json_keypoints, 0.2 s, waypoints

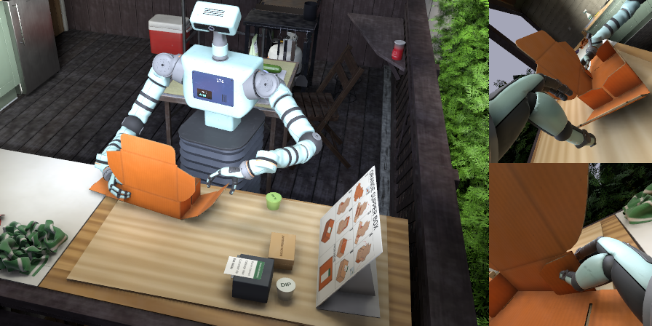R 582 -104 57, 2 97 -22, 100 -1 5, 1, tips 15 37 102, 17 50 105, 4 51 104. L 522 237 148, 13 -34 -93, -29 89 -36, 70, tips 13 2 104, 18 -80 106, 3 -81 105. Base. Camera 1875 840 1263, -77 -30 -56, -38 92 4
{"right": {"points": [579.5, -221.0, 84.2, 571.5, -104.0, 56.7, 592.1, -104.2, 57.8], "thumb": [14.9, 37.2, 102.3], "index": [17.2, 50.3, 104.8], "middle": [4.1, 50.5, 104.2]}, "left": {"points": [506.7, 277.2, 259.6, 509.0, 276.8, 131.4, 534.8, 196.8, 163.8], "thumb": [12.7, 2.3, 104.3], "index": [17.6, -80.3, 105.6], "middle": [3.3, -80.6, 105.2]}, "base": [0.0, 0.0, 0.000]}

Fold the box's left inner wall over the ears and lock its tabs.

{"right": {"points": [578.9, -219.5, 77.8, 570.8, -102.5, 50.4, 590.8, -102.7, 50.9], "thumb": [15.4, 64.2, 85.3], "index": [16.2, 27.4, 92.9], "middle": [4.2, 39.7, 99.2]}, "left": {"points": [502.6, 347.3, 238.3, 506.6, 338.5, 110.4, 536.4, 262.3, 148.4], "thumb": [12.9, 2.3, 104.1], "index": [17.6, -80.5, 105.5], "middle": [3.3, -80.8, 105.2]}, "base": [-0.1, 0.2, 0.000]}
